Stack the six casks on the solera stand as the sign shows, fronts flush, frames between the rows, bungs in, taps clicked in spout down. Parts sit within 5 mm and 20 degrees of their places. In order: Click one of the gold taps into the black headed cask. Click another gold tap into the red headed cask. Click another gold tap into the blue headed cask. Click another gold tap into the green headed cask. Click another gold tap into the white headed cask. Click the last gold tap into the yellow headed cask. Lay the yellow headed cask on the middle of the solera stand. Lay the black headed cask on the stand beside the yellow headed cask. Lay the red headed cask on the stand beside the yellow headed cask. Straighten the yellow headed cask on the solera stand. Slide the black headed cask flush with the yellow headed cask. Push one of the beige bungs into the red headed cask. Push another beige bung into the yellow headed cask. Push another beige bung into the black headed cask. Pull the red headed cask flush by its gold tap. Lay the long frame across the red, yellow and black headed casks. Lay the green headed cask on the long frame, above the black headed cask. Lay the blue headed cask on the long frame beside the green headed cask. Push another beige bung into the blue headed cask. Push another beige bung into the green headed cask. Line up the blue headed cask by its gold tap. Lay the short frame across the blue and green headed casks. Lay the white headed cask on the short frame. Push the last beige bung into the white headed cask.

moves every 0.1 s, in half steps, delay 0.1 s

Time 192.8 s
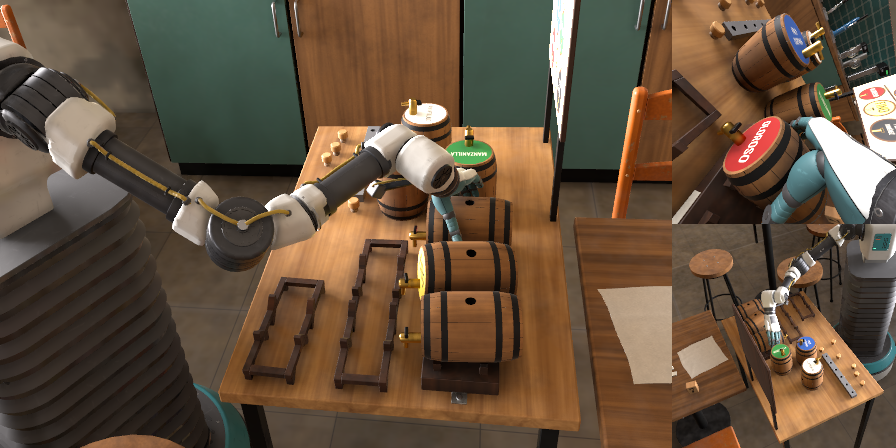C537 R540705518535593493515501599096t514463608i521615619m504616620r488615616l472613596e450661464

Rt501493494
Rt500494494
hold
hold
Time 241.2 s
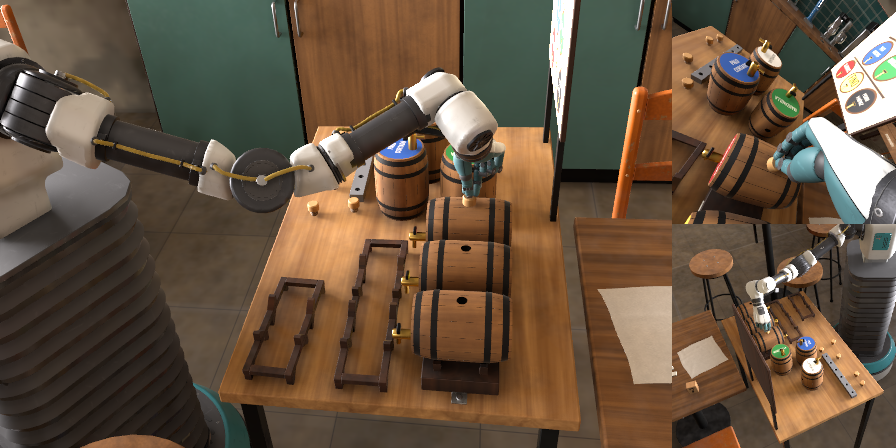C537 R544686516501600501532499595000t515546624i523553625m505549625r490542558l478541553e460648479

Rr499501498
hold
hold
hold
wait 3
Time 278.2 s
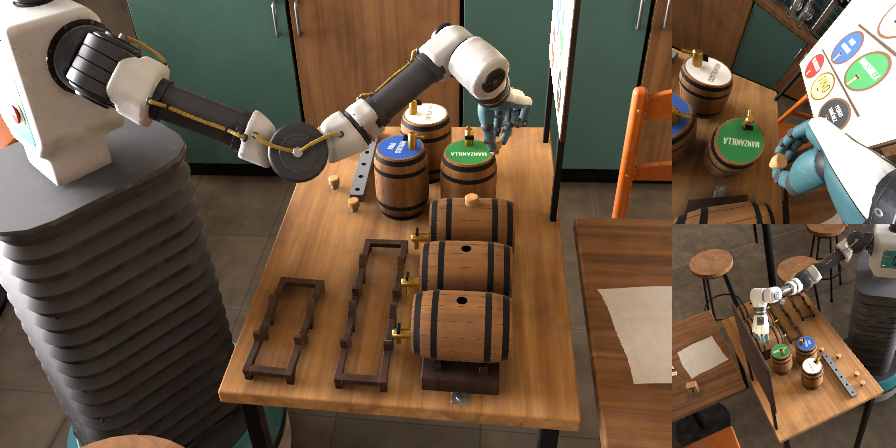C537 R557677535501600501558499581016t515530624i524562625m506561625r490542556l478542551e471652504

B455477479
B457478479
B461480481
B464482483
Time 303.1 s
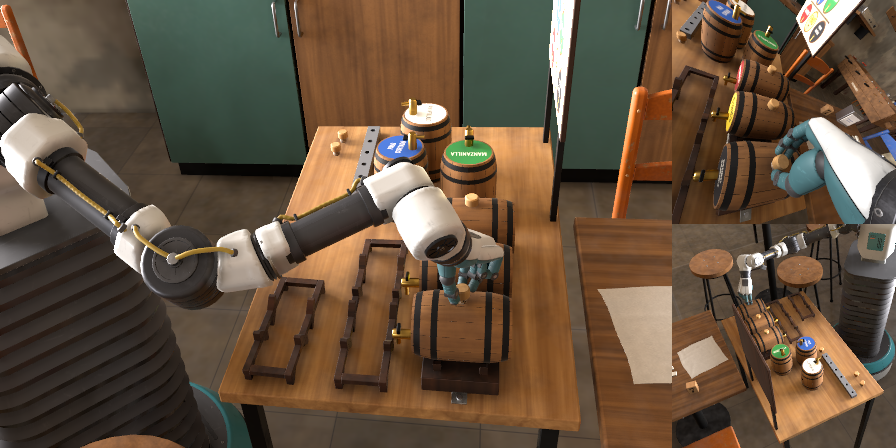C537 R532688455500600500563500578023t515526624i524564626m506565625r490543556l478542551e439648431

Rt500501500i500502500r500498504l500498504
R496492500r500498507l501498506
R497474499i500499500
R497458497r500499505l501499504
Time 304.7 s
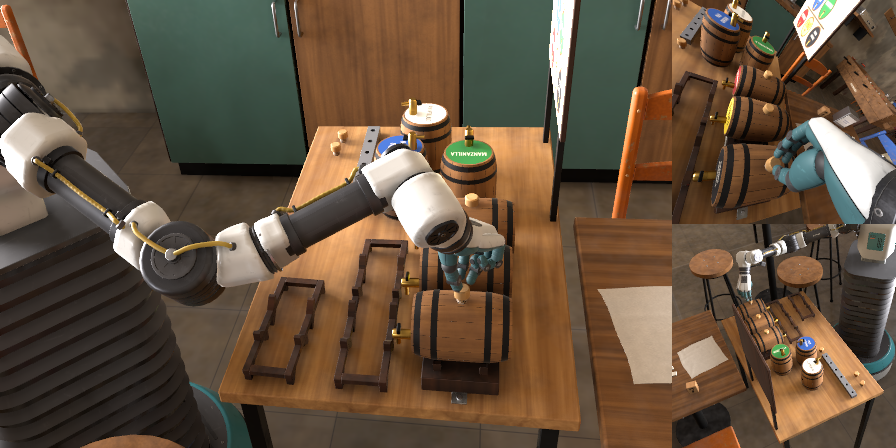C537 R532682454500600500563500578007t515535624i524557626m506557625r490540566l479539559e439645430

Rt500505500m500495500
Rt500505500
Rt500502500m500499500
Rt500506498i499497498m500497498r500500499
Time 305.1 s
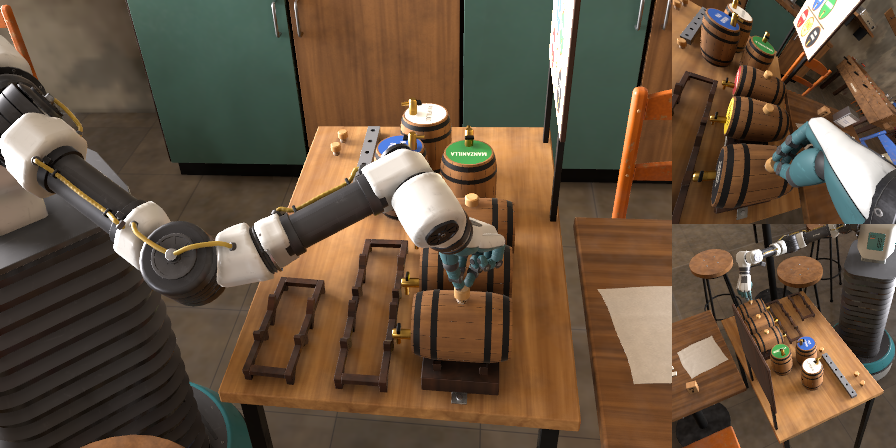C537 R532682454500600500563500578000t515540625i524551626m506551626r490540566l479539559e439645430

Rt501510496i499495498m499495497r500500497l500501498
Rt502516494i498492497m499492496l501500497
Rt501507498i499496499m500496499r500500497l501501497
R496500500t500502499i499498499m500499499r500500497l501501498
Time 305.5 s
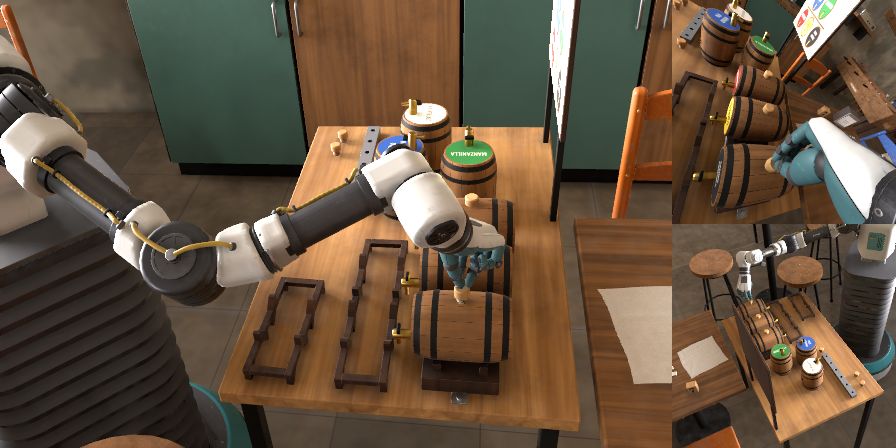C537 R532682454500600500563500578000t515543624i524550625m506550625r490540564l479540558e439645430

R496504500m500499499r500500497l500500498
R496510502t500503499r500501498l500500498
R496514502
R496516502
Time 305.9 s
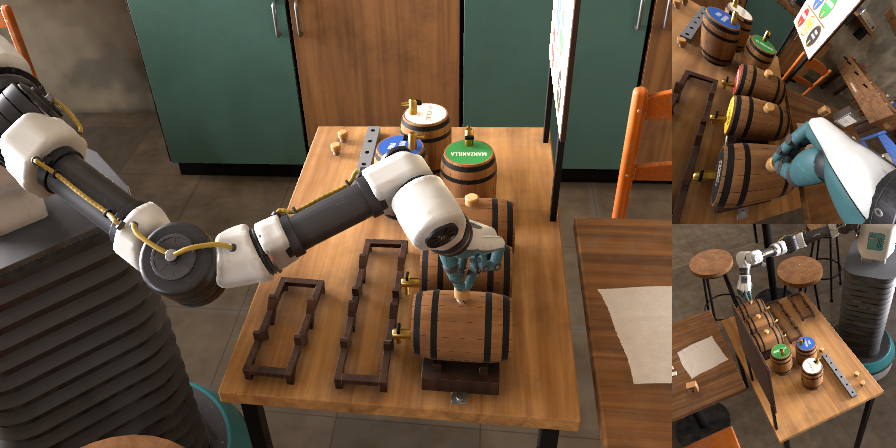C537 R532684454500600500563500578000t515541624i524550625m506550625r490540560l479540555e439646430

R496522502t501509497i499496499m500496499
R498530501501500502500t502515494i498494497m499494497r499501499
R498536501i498493497m499494497r499501498l500501498
R498534501
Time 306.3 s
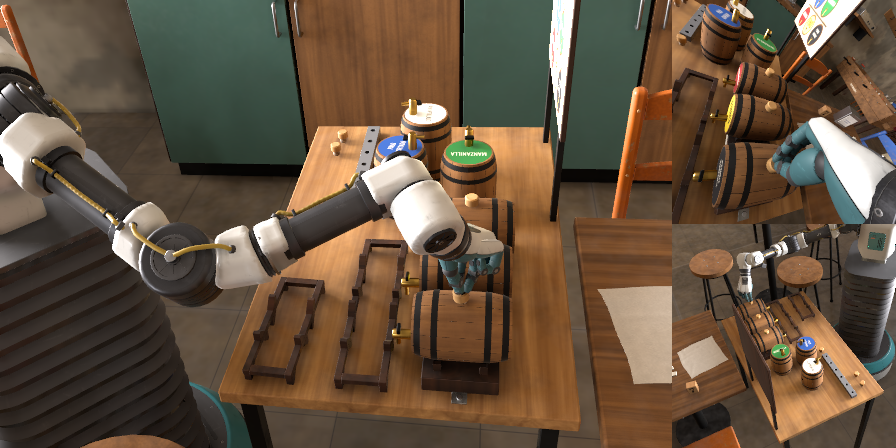C537 R532686454501600500563499578000t515542624i523549625m506548624r490541560l479540554e439647431

Rr500501498
R495530504r500501498l500501498
R495530504
Ri498494498r500501498
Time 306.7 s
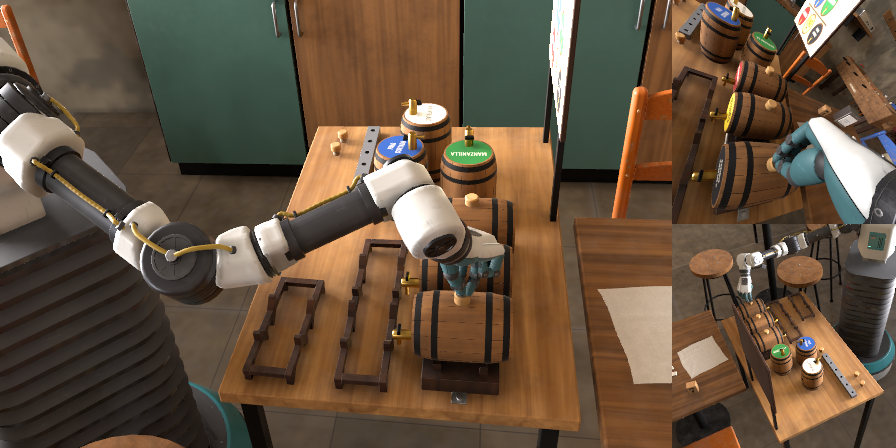C537 R532686454501600500563499578000t514543623i523549625m506549624r490542557l478542552e440647432

hold
hold
hold
hold
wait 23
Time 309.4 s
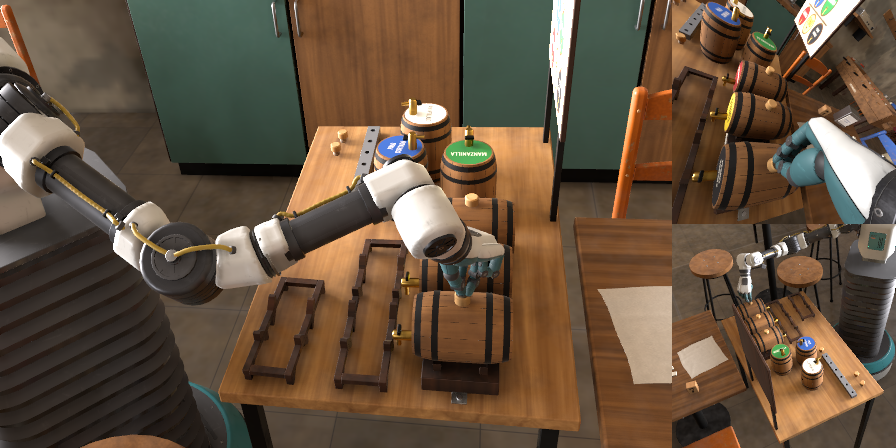C537 R532686454501600500563499578000t514543623i523548625m506549624r490543556l478542551e440647432

hold
hold
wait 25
R498504505
R498480505
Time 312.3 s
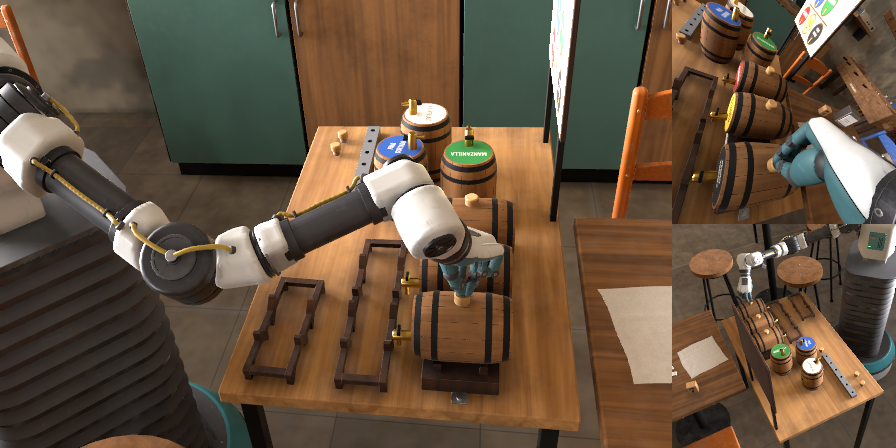C537 R532686454501600500563499578000t514543623i523548625m506549624r490543556l478542551e440647432

R496462512498498501500t502505498i500501499m500501499r500499502l500499501
R491452525496494495500t501492501i502512501m501512501r500498507l501499503
R482464555491488489500t500482501i502515500m501519501r500498506l501498507
R474482582486482482500t500481501i502517500m501517501l501498505
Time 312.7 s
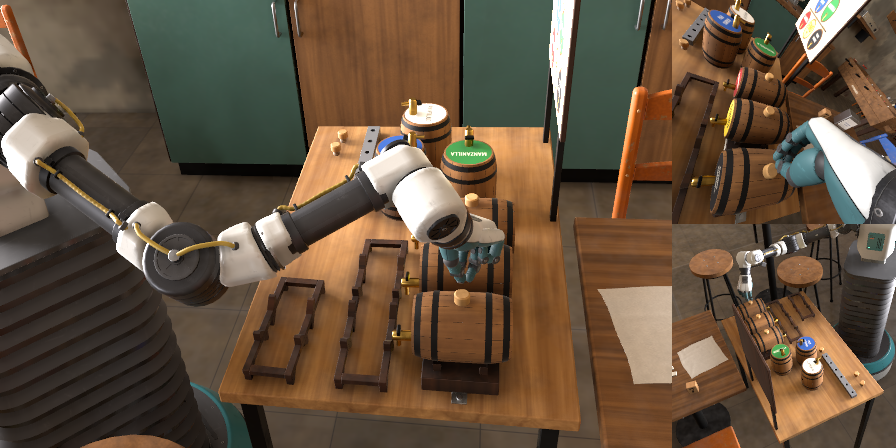C537 R532681457501600499561500579000t515541623i524555625m506555624r490541560l478541553e440646431

R466502605484478476500t500487501i499511500r500500502l500499502
R462512616484476472500m500504500r500500502l500500502
R458518617485474469500r500500502l500500502
R455522614485474469500r500500502
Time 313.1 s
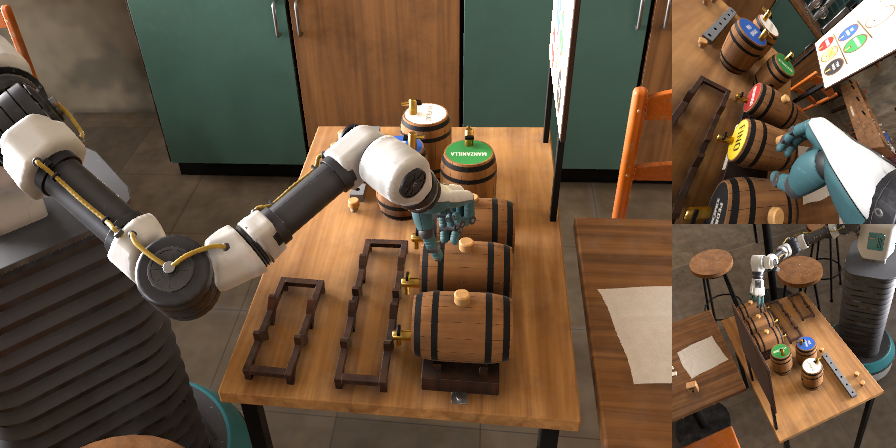C537 R526682476518598489549500587029t515524625i524569625m507569625r490541563l478539557e436651430

R451526607487476469500r500500502l500500501
R450530603489476468500l501500501
R452538598490476465500
R455546595490476465500
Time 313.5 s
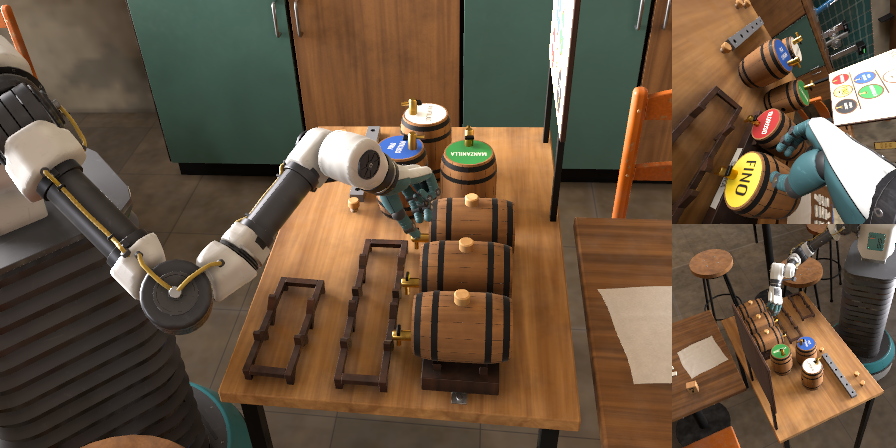C537 R518687497541590486534499594030t515524625i523569625m507569625r490541565l479539559e431666437

R461556592490478465500
R465562588490480465500
R471558577491482469500
R480550560494486474500
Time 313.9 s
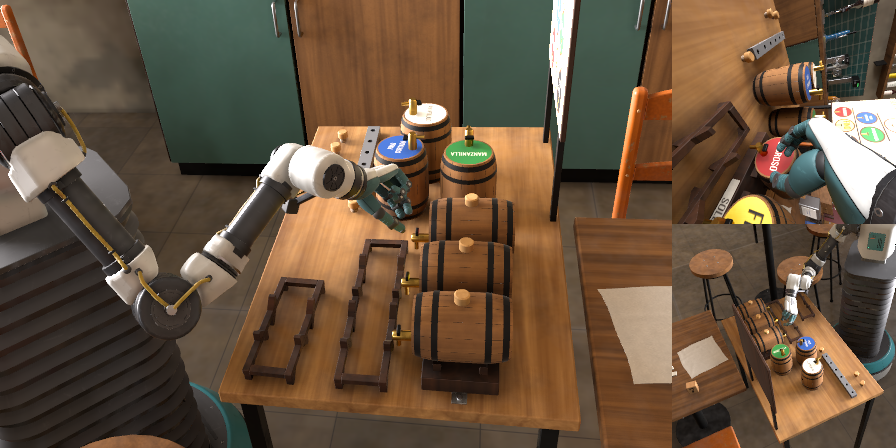C537 R511699516564576489518499598030t515524625i523569625m507569625r490541566l479539559e415689459

R501540534496492484500
R516536513
R520520500
R508508499
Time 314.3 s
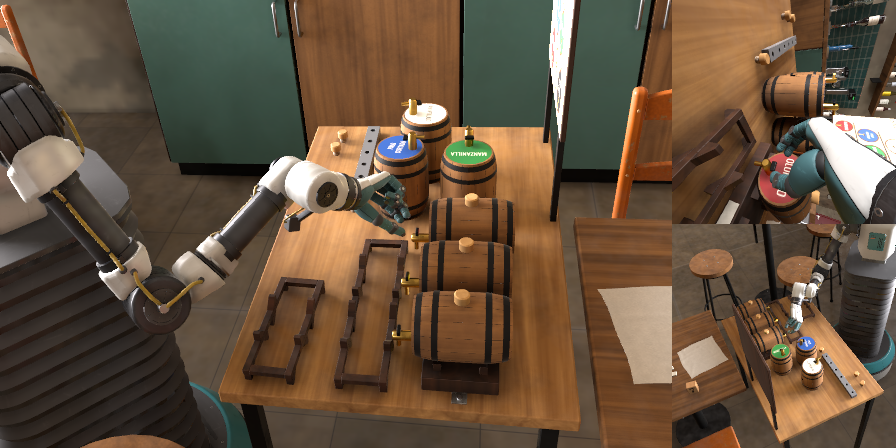C537 R513706520569571489515500599030t515524625i523569625m507569625r490541566l479539559e411692465

hold
hold
R506508500499500498500
R519518499
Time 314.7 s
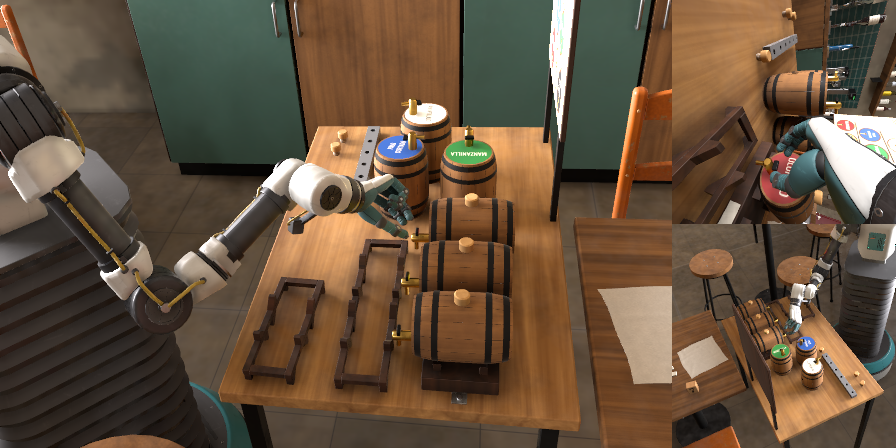C537 R514706520569571490515500599030t515524625i523569625m507569625r490541566l479539559e411692465

R525526498
R527522497
R523520497
R516516498
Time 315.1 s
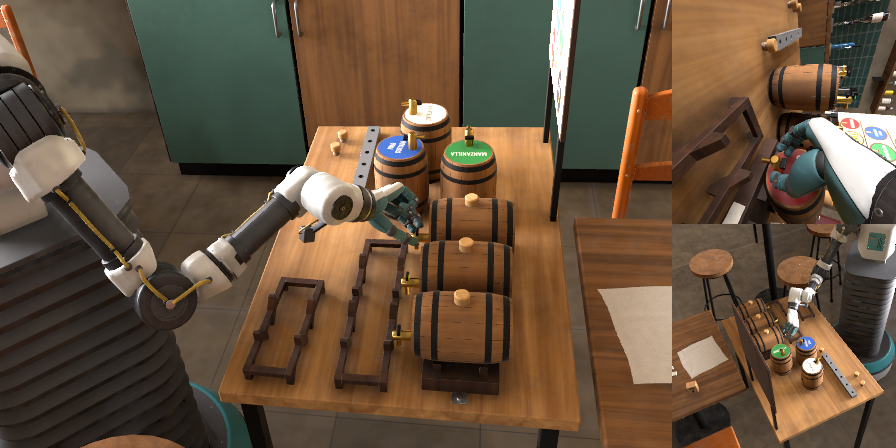C537 R519712519570571489515500599030t515524625i523569625m507569625r490541566l479539559e414691467

R508508499
R503500501501500497500
hold
Rt500506500i500495500m500495500
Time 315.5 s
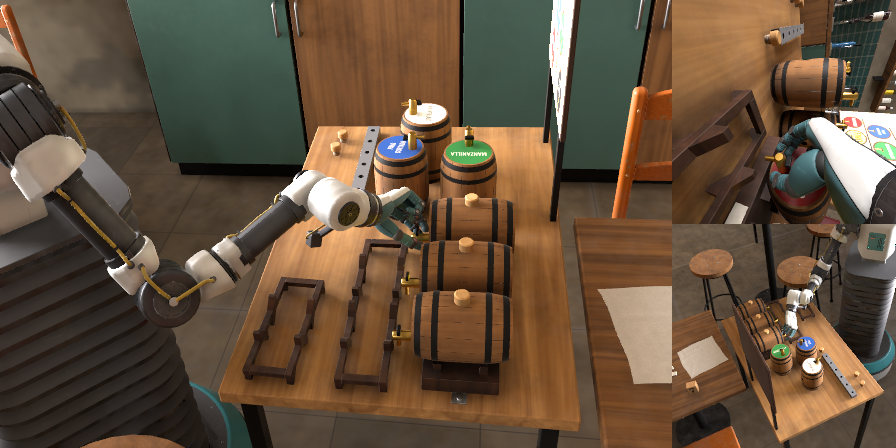C537 R521713519570570490515500599030t515524625i523569625m507569625r490541566l479539559e414691468

hold
Rt500506500i500495500m500495500
Rt500505500i500495500m500495500
Rt500505500i500495500m500495500
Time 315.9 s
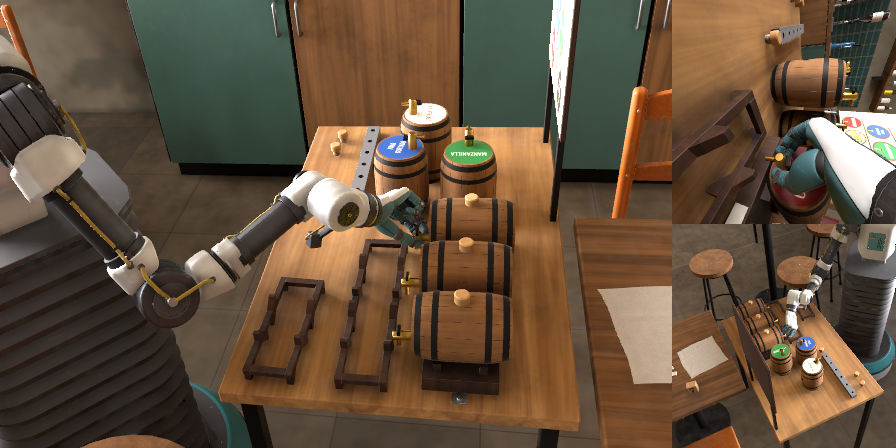C537 R521713519571570490515500599018t515531625i523563626m507563625r490541566l479539559e414691468

Rt500503500i500495500m500495500
Rt500500499i500495500m500495500
Ri500495500m499500500
Ri500494499m500501499
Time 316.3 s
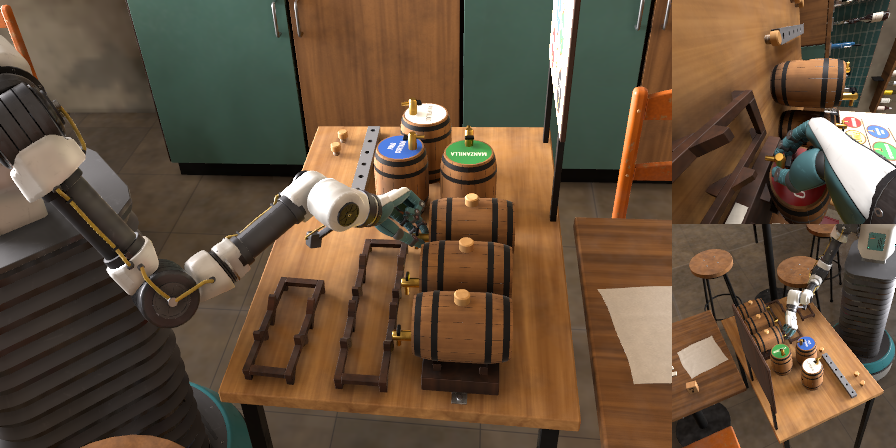C537 R521713519571570490515500599013t515531625i524558626m507560626r490541566l479539559e414691468

R497496499t500506499i500498499m500497499
Rt501514497i499495498m500492498r500500498l500500498
Rm499492498r500500497
Rt501515495i498493497m499492496l500500497
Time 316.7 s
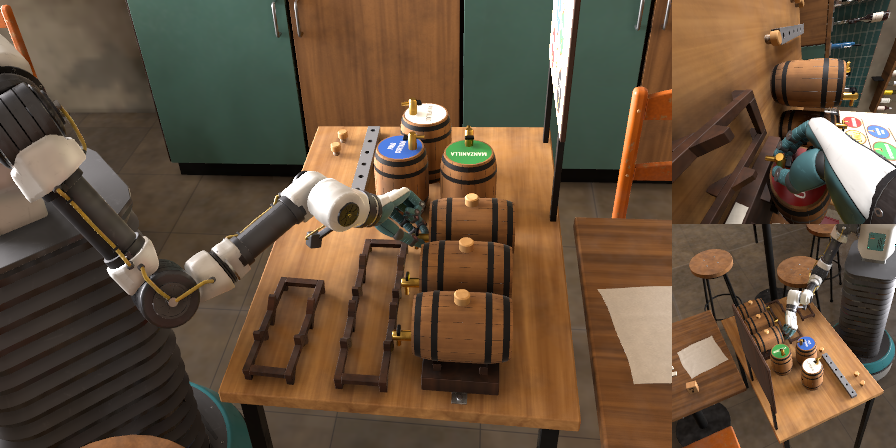C537 R521713519570570490515500599011t515533624i524557626m507560626r490541565l479539558e414691467

Rt501515495m499491496r500500497
Rr500500497l501501498
Rl501501498
Rr500500497l500501498
hold
R496494502t502517495i499492497m500490496r500501497l500500498
R492494501t502519493i498491496m500489495l500501498
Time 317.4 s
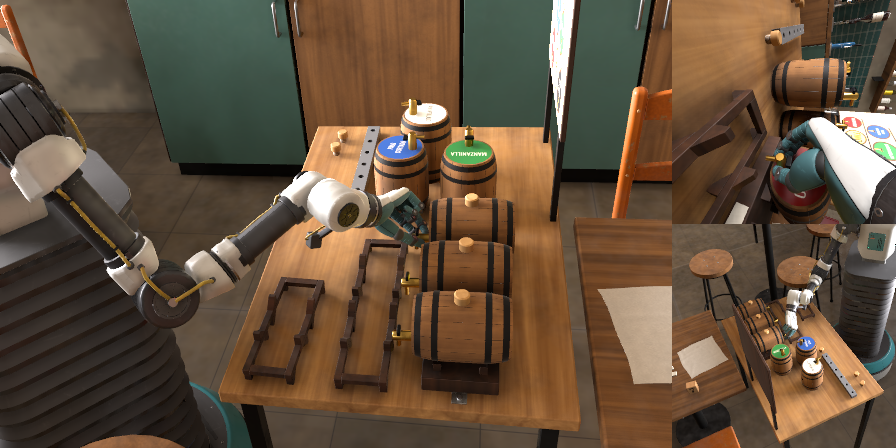C537 R521714519571570490515500599010t515533624i523556625m506560626r490540559l479541554e414691467

R488496503r500501498
R484496504i498491497l500501498
R486496504t502514495i499493498m499491496r499501499
Rt502516494i499492497m499490495
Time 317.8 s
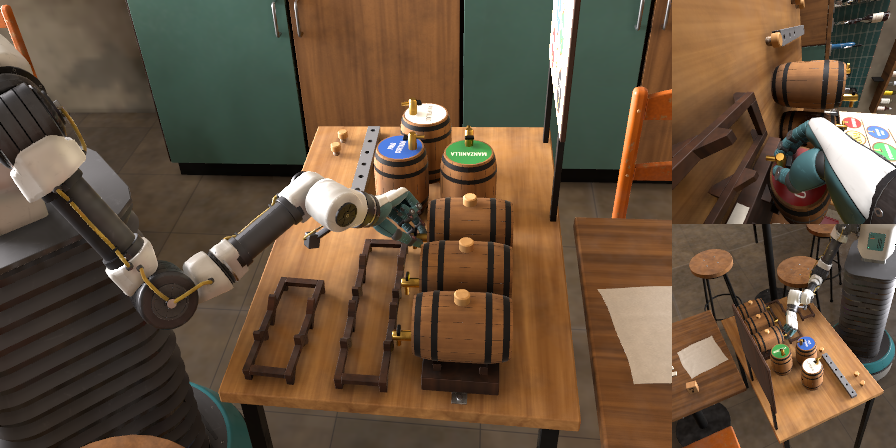C537 R519714519571570490515500599010t515533624i524556625m507560626r490542557l478542552e413691467

Rt502518494i498491497m499489495r499501499
Rt502516495i498493497m500490496r500501499
hold
Rt501512497i499495498m500493497
Rt500504499i500498500m499497499
Rt500499500i500501500m499501500
Rt500497500i500503500m499503500
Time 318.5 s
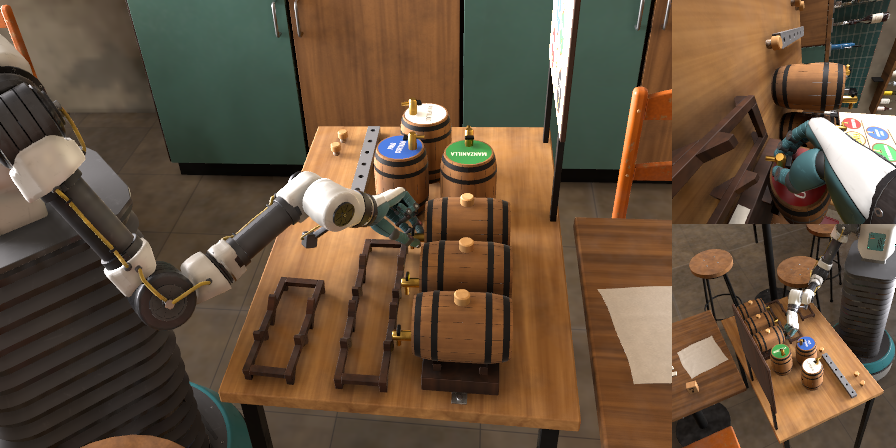C537 R519713520571570490515500599011t515532624i524557626m506560626r490543556l478542551e413691467

Rt500495500i500505500m500505500
Rt500492500i500512500m500509500r500500503l500499504
Rt500495500i500510500m500506500r500499504l500499503
Ri500506500r500498507l501498506
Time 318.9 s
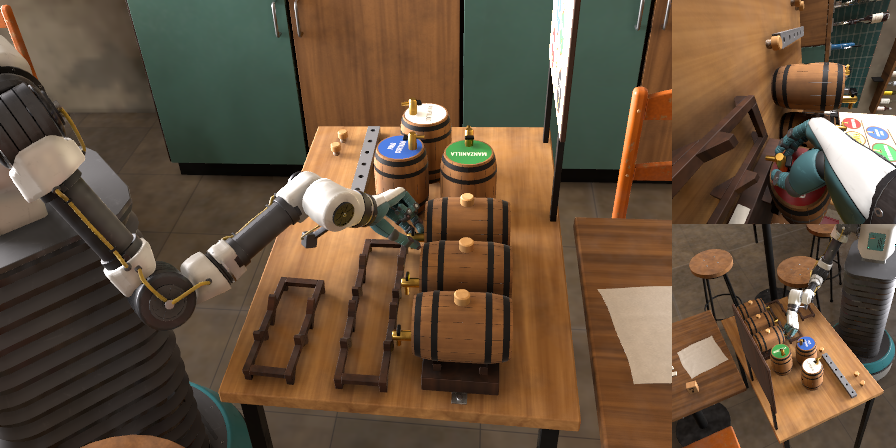C537 R519713519571570490515500599025t515526624i524565626m506567626r490543557l478541553e413691467

Rr500499503l500499503
Rr500500502l500500503
Rr500500502l500500502
hold
Rr500500502
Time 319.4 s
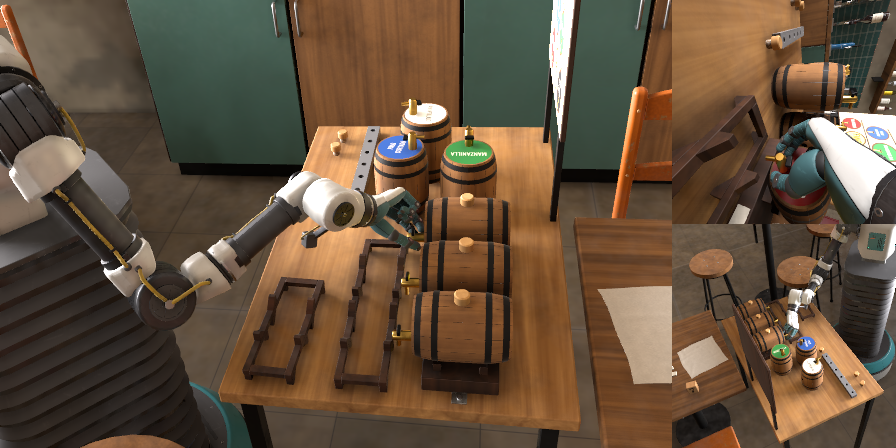C537 R519713519571570490515500599029t515525624i524568626m506568626r490541564l478540558e413691467

Rr500500502l501500501
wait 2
R477476503r500499501l500499501
R461458505t500495500i500506500m500506500
R452450505501502502500t500483500i500518500m500518500
R459458500502508504500t500472500i500528500m500529500
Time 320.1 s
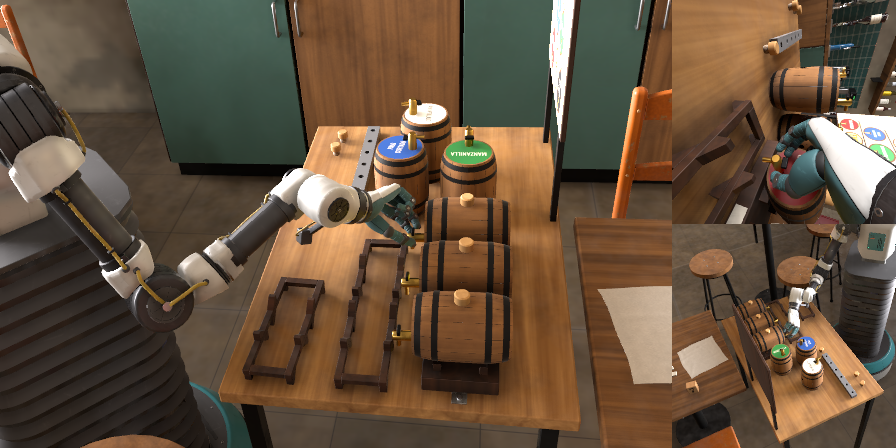C537 R515709520571570490515500599034t515522624i524571626m506572626r490540566l478539560e410692466

R470472491508516508500t500470499i500529499m500529499
R481482480513526510500
R484486472516532513500
R482484468517536515500m500503500
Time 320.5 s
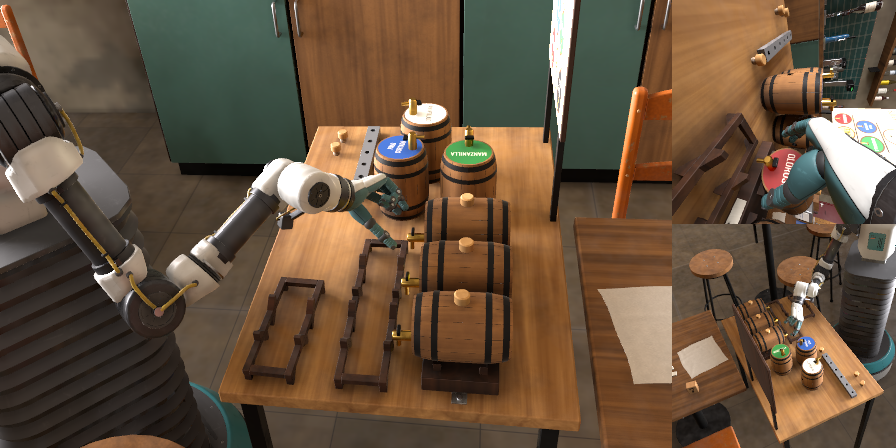C537 R509705517565575486527495596096t515491624i524603625m506603625r490540566l478539560e408693463

R480482467517536515500
R481484469517536515500
R482486468517538515500
R484488468517538515500
